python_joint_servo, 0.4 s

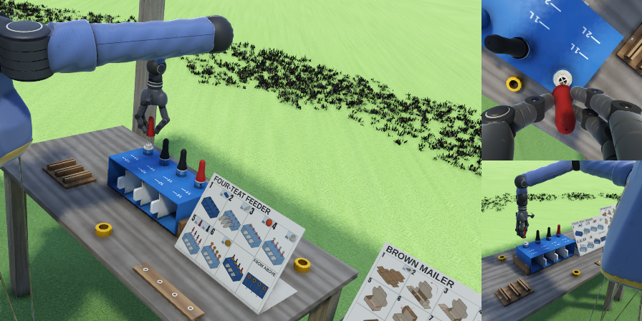R joints 98 40 -113 98 -71 3 51, 784 -261 256, 0 0 -100, -11 99 0, 20, tips 0 -22 176, 15 22 178, -15 19 178. Torso joints 882. Base. Camera -1003 -1114 1093, 88 22 -43, 31 -94 14
arm.servo_j([1.703, 0.701, -1.970, 1.717, -1.244, 0.050, 0.894])
arm.gripper.move(0.020)
arm.move_thumb(0.000, -0.022, 0.176)
arm.move_index(0.015, 0.022, 0.178)
arm.move_middle(-0.015, 0.019, 0.178)
torso.move(0.882)
base.move(0.000, 0.000, 0.000)

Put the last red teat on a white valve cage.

arm.servo_j([1.662, 0.720, -1.972, 1.727, -1.215, 0.031, 0.886])
arm.gripper.move(0.005)
arm.move_thumb(0.000, -0.018, 0.175)
arm.move_index(0.015, 0.019, 0.178)
arm.move_middle(-0.015, 0.016, 0.177)
